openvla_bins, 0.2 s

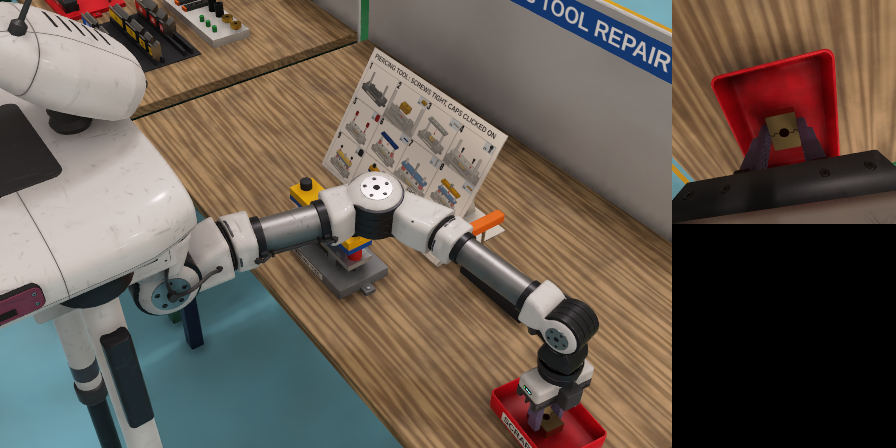R 347 319 1315, 2 75 66, 89 -32 34, 36. Base. Camera 1140, -1 -75 -66

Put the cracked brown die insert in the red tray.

128 131 131 128 128 128 60 128 128 128
